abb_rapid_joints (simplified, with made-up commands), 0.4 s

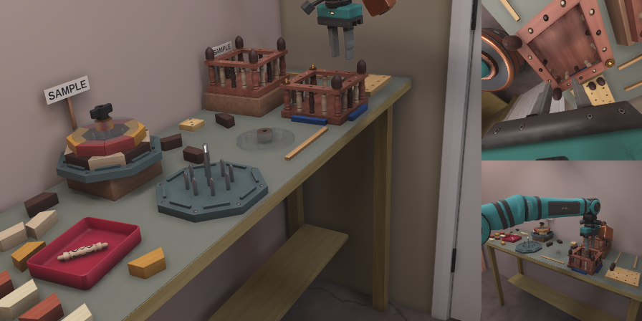R joints 3 9 84 -5 87 91, 753 -56 1007, -1 -8 -100, 100 -7 0, 38. Camera -127 950 1324, 73 -55 -41, -63 -77 -9
MoveAbsJ [3.2,9.4,83.9,-4.6,86.7,91.3], v10, fine, tool0;
g_MoveTo 37.6;

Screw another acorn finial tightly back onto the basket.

MoveAbsJ [7.9,11.7,81.4,-5.2,78.6,35.3], v200, fine, tool0;
